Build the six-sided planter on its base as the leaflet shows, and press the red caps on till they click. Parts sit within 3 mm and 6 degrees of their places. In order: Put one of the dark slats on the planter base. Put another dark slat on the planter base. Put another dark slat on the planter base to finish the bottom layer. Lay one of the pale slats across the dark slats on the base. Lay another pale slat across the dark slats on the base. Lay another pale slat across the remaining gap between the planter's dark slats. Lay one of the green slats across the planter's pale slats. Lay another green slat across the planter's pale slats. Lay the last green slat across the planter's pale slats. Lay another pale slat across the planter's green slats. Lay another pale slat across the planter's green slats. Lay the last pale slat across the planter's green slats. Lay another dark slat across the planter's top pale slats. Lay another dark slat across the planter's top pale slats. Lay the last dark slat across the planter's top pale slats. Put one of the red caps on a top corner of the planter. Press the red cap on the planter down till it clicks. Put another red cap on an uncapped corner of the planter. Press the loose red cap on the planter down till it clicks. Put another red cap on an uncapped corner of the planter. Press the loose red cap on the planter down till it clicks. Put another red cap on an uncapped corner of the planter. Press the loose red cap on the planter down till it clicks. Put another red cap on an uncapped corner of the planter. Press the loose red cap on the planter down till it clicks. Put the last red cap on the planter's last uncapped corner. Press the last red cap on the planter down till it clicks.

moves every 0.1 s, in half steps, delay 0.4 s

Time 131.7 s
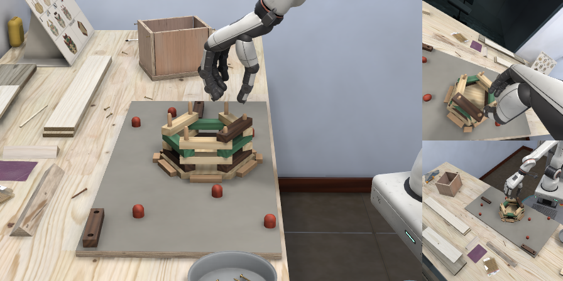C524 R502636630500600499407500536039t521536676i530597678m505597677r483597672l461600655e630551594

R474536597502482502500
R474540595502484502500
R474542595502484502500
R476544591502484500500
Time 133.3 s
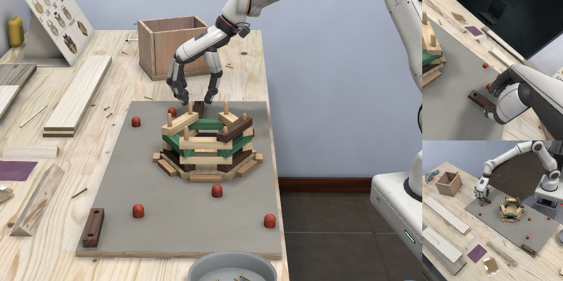C524 R483664692499600499400499497040t521536676i530597678m505597677r483597672l461600655e587565631

hold
hold
hold
hold
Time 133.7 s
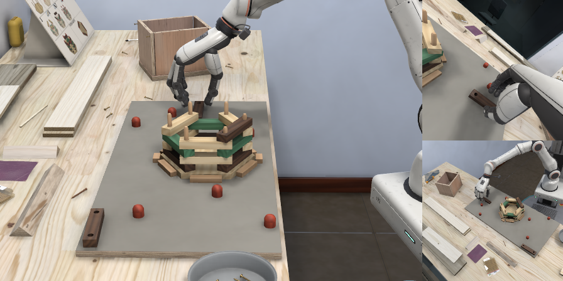C524 R483665691499600500400499497040t521536676i530597678m505597677r483597672l461600655e587565631

hold
R500516496t500505500i500495500m500495500r499495500l500494500
R500532496500498498500t500510500i500490500m500490500r499490500l500490500
R502532498t500502500i500499500m500501500r500496500l500496500
R502518498t501507498i500497499m500500499r500497500l500497500
R502508498t501514496i500494498m500497499r500497500l500497500
Rt501517496i500490498m501493499
hold
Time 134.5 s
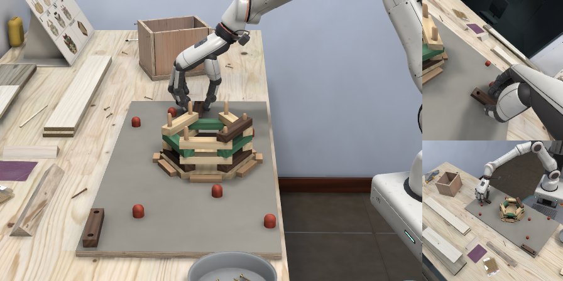C524 R483670691500600500400500496026t521543676i530591678m505591677r482590672l461593655e586566632

Rr501497499
Ri499491498m500497499l500499500
R502498498
R502482498m500496499r500498499
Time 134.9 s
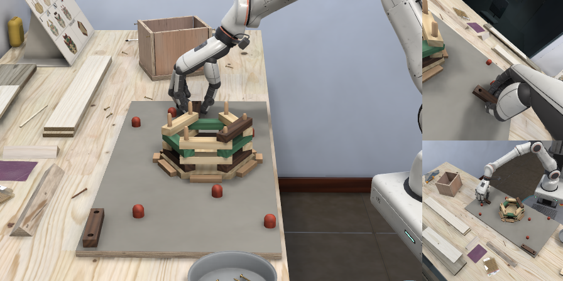C524 R483671691500600500400500496021t522548675i530591678m506590677r482588673l461590655e586566632

R502460494500498500500
R498436472500492500500
R493424447500488500500
R493424427502484500500
